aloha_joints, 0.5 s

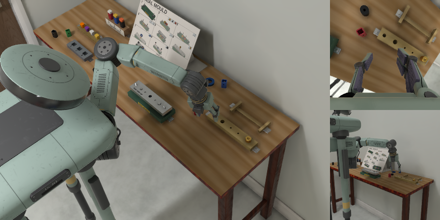R joints -51 108 79 127 86 85 -109, 649 -95 107, 29 2 -96, 48 -87 12, 63. Torso joints 590. Base. Camera -108 -880 1437, 37 53 -76, 75 -66 -9
[-0.893, 1.883, 1.381, 2.222, 1.503, 1.490, -1.894, 0.53, 0.590, 0.000, 0.000, 0.000]

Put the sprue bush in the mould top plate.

[-0.635, 1.850, 1.444, 2.116, 1.652, 1.352, -1.636, 0.53, 0.590, 0.000, 0.000, 0.000]
